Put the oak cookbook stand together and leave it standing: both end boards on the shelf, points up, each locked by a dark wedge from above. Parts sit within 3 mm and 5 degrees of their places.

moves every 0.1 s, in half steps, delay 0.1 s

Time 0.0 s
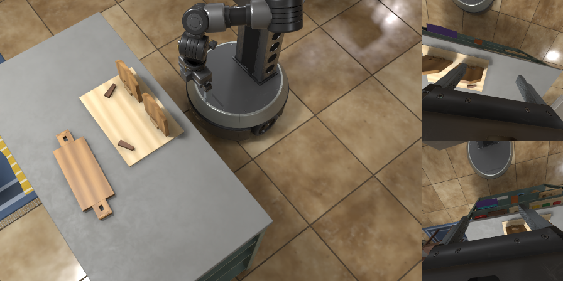C564 R472808561500600500561500421110e432730611 L489824454500600500561500421110e550745464

hold
B500500503
B500500510
B500500521
L504500499 B500500532
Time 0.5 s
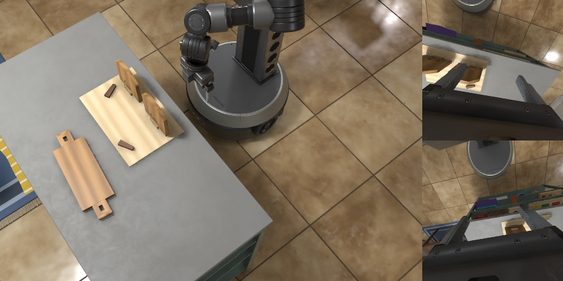C564 R473808559500600500563500422110e432730610 L492824453500600500563500422110e552745464

B500500542
B500500550
R502500499 L502500499 B500500558
B500500565
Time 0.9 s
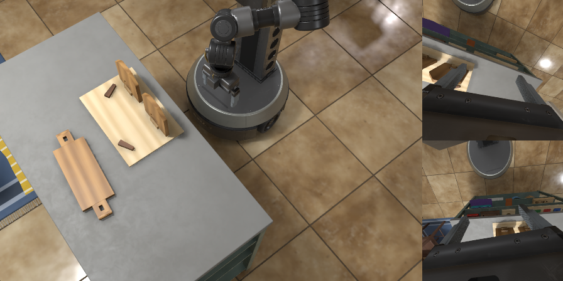C564 R479808551500600500572500431110e432731597 L512824448500600500573500431110e568745466

B500500570
R502498499 L503500501 B500500576
B500500579
L503498501 B500500580
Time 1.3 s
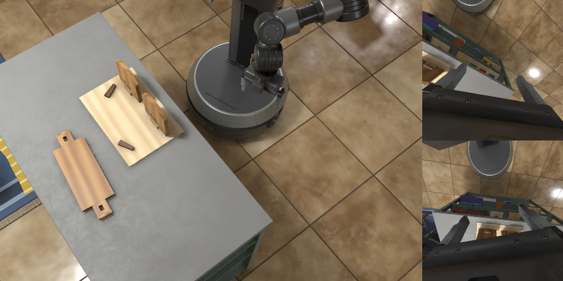C564 R491808538500600500586500448110e435731574 L546824445500600500586500448110e596745475

B500500579
B500500578
B500500576
L500500500 B500500572
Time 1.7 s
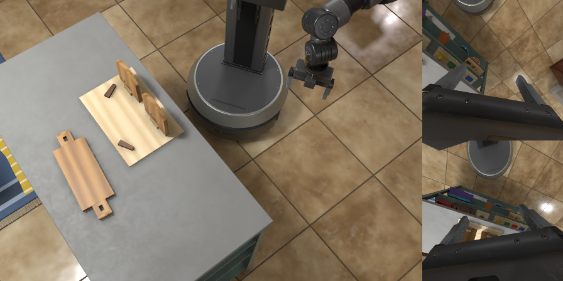C564 R508808528500600500595500470110e445730550 L583824451500600500595500470110e624745492

B500500566
B500500560
B500500551
L496498499 B500500543
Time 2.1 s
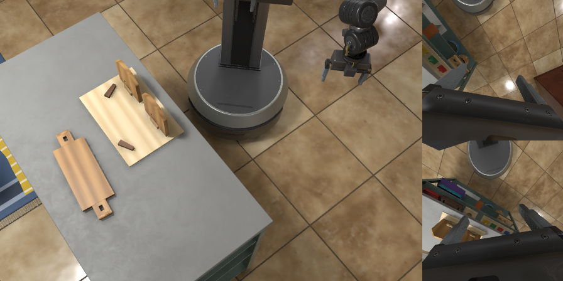C564 R522807524500600500599500489110e457730531 L611824462500600500599500489110e645745511

B500500534
B500500523
R496500501 B500500512
L496500499 B502500504
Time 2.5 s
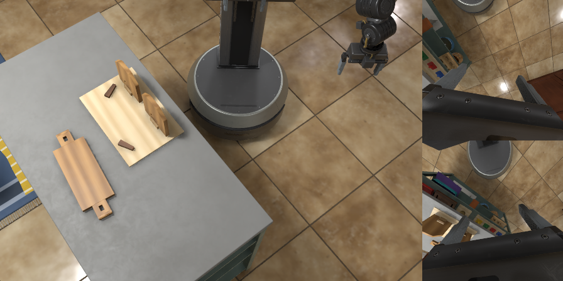C564 R530807522500600500600500498110e465730523 L624824469500600500600500498110e653745523

B509500500
B519500499
B530500499
B540500500
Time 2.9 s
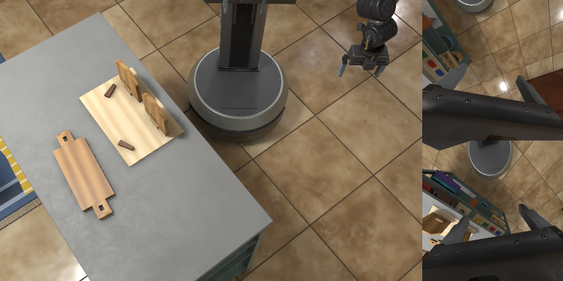C564 R529807518500600500600500498110e465730518 L623823465500600500600500499110e654745519

B548500500
B555500500
B561500500
B565500500
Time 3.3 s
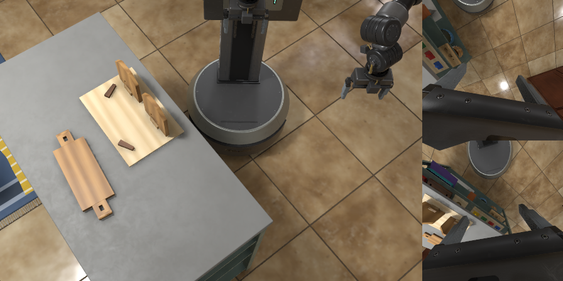C564 R529807495500600500600500498110e465730498 L623824442500600500600500499110e653745499

R501502496 B566500500
B567500500
B566500500
B561500500
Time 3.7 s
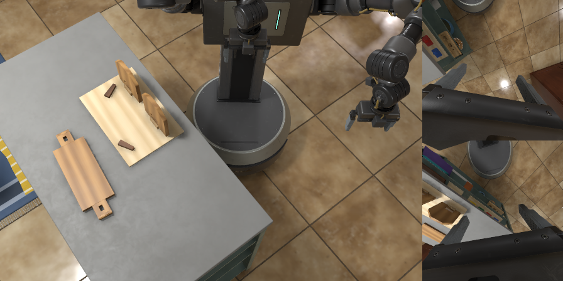C564 R529808466500600500600500498110e464731470 L623824413500600500600500499110e653745471

B556500500
B550500500
B541500500
B532500500
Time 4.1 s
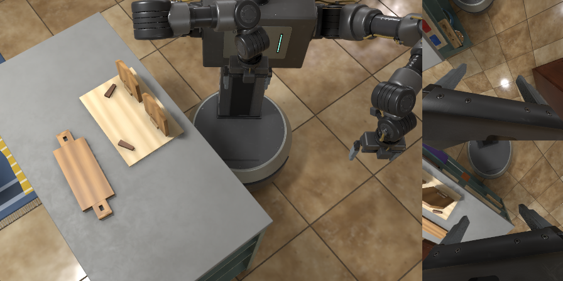C564 R528808442500600500600500498110e464731445 L622824389500600500600500499110e652745446

B521500500
B510500500
B503500496
B500500486
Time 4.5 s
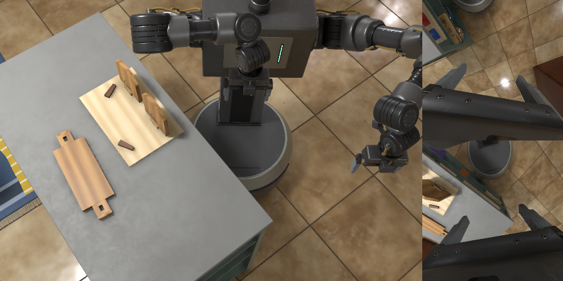C564 R528808434500600500600500498110e464731435 L622824381500600500600500499110e652745436

B499500473
B499500461
R495502497 L494500496 B500500450
R496500499 B500500441
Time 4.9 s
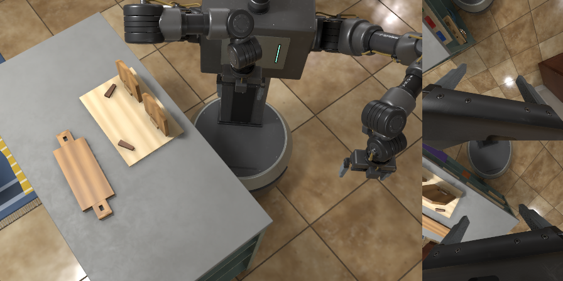C564 R521808436500600500599500489110e459730441 L610824375500600500599500490110e647745428

B500500434
B500500427
R499500503 L498500501 B500500424
B500500423
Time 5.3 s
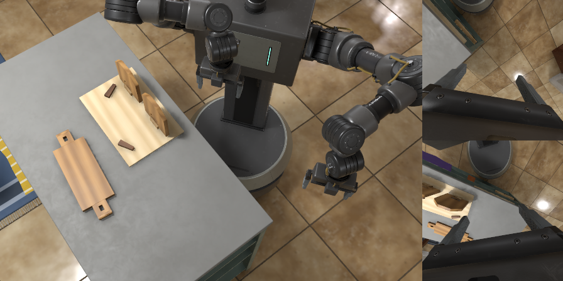C564 R506808442500600500595500469110e446731458 L580824363500600500595500470110e628745409

L498500501 B500500423
B500500426
B500500432
B500500440
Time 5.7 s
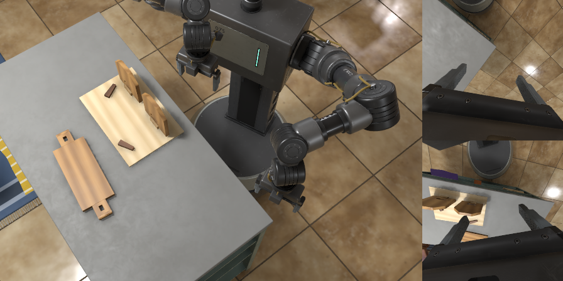C564 R490808451500600500586500449110e435731481 L544824358500600500586500449110e601745391

B500500448
B500500458
L504500499 B500500469
B500500481
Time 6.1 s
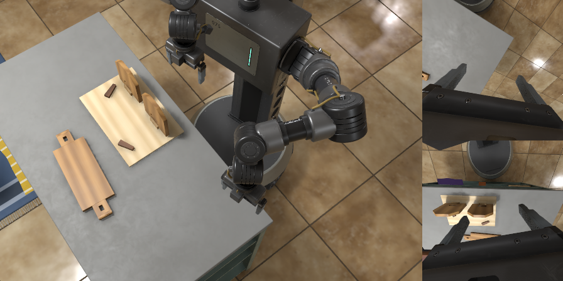C564 R481808459500600500577500437110e431731498 L522824359500600500577500437110e580745383

L504498501
R503498497
L504500499
R500500500
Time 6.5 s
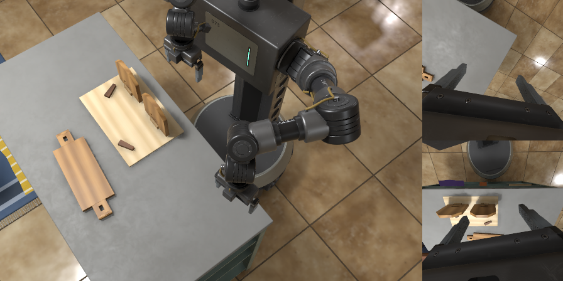C564 R480808460500600500576500435110e431731501 L519824360500600500576500435110e576745382

hold
hold
hold
hold
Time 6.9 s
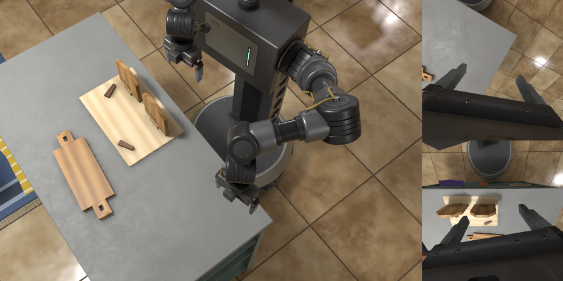C564 R480808460500600500576500435110e431731501 L519824359500600500576500435110e577745382

R500502500 L500502500
R500512500e500512500 L500512500e500512500
R500530500e500530500 L500530500e500530500
R500546500e499544498 L500546500e502544499
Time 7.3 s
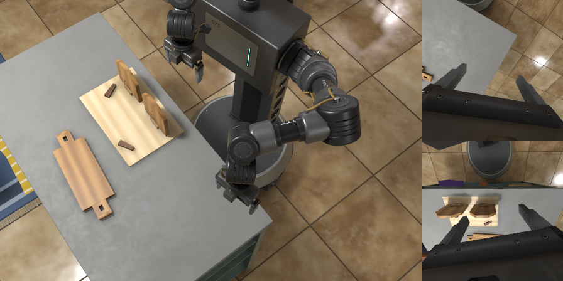C564 R480809460500600500576500435110e431731501 L519826359500600500576500435110e577746382

R500552500e499548496 L500552500e501548497
R500552500e497548497 L500552500e501548496
R500542500e500544500 L500544500e500544500
R500528500e504536507 L500528500e499536504
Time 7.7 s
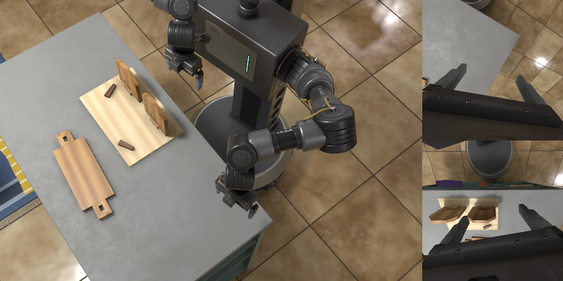C564 R480820460500600500576500435110e431741500 L519837359500600500576500435110e577756381

hold
L501500502
R501500502
hold
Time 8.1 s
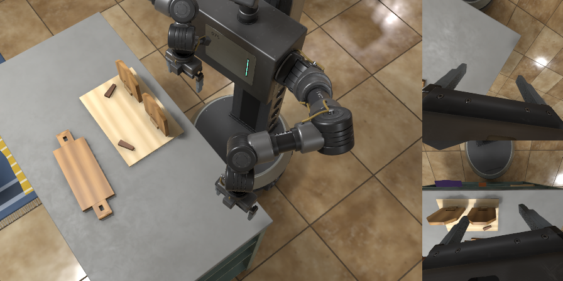C564 R480822460500600500576500435110e431745501 L519839359500600500576500435110e577760382

hold
R487502498501510496462 L496500506500510500460
R470504499499520490500 L490500514501522502460
R446508497497536480500 L481500525503540503460
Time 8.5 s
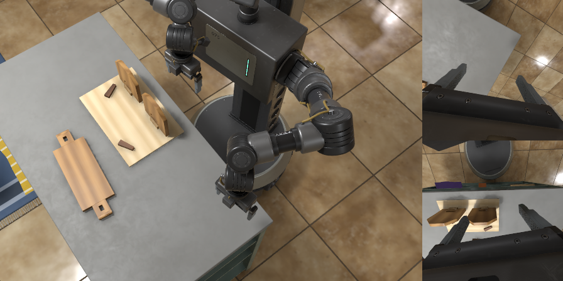C564 R479823460502600500573499432110e430746502 L519839360500600500573500432110e577760382

R424512494497550472500 L475500534504556505500
R410516490497560467500 L469500540504568507461
R406514490497564465500 L468500542504572507500e490490508
R408512489497566465500 L470500544504572507500e487488511
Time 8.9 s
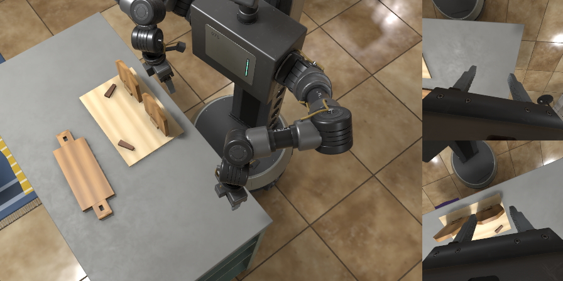C564 R463825458521597494542485410072e411757511 L513839367497600504539505408063e576760382

R405512488499566465500 L472498543503572509500e490490508
R403514486497564465500 L472498543503572509500e493502498
R402512485497564465500 L470498542501572510500e491510492
R402512485497566465500 L470498542502574512500e490508495
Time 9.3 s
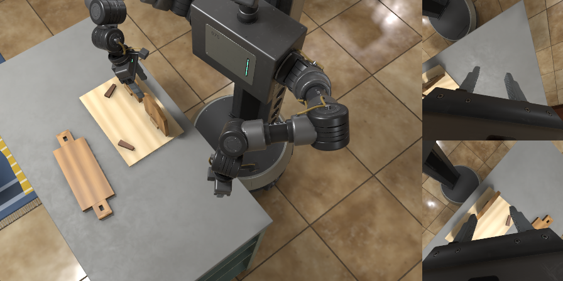C564 R443828456539589477492479403072e395774528 L508839376494599508488507401055e574758383

R400512485497566465500 L470496542500574513500e490498501
R398512486497566465500 L470496544500572513500e489494506
R398510486497566465500 L470498544501572515500e487494506
R400510485497564465500 L470498542499572515500
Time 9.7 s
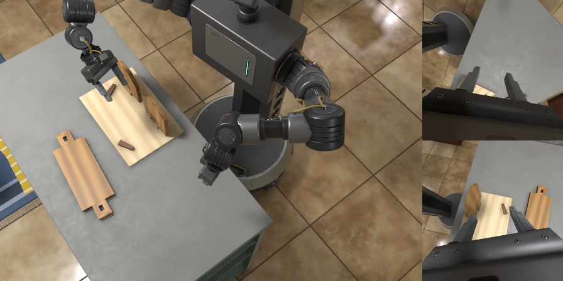C564 R422830453545577455443486419072e388788545 L501838385491599513439504421055e571758383

R408510484496558470500 L472496541499572515500
R431508489497544478500 L472496543497570516500
R453504493497528486500 L470496544498570518500
R477500495499514492500 L470496542498572520500
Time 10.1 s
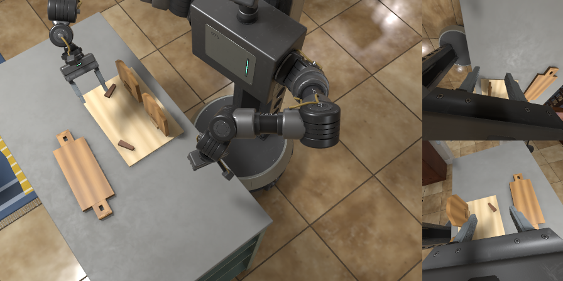C564 R405832450539568438416499445072e386798555 L495838394487598517408494462055e568757384

L472496541496572520500e486492509
L472498541494570521500
L470498544494570521500
L470498544494570521500
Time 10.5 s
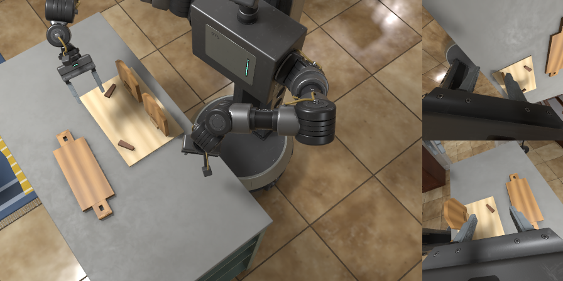C564 R403832450539567437414501448072e386799556 L489837402483596521403480512055e565756386

L470498542494570521500
L470498542493570523500e480494509
L470498544493570523500
L472500543491568524500
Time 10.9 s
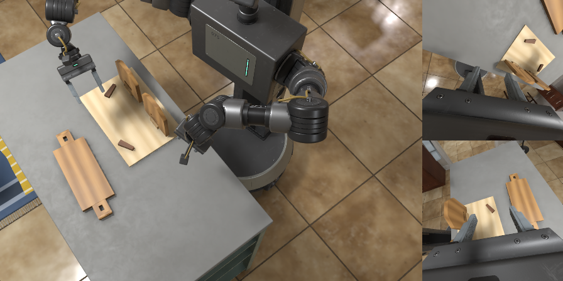C564 R403832450539567437414501448072e386799556 L483837411481595526425469559055e561756387

L472500543492568526500
L470502542490568527500
R500500500 L470504542490568527500e476498510
L470504542490566527500e476498510
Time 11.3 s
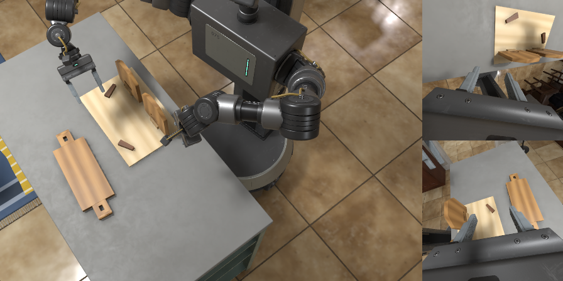C564 R403832450539567437414501448072e386799556 L477837420478593530468464588055e556755389

L470504542489568529500e475500508
L472506541489566529500e475502506
L474510541489566531500e473502509
L474512541487566532500e472504510
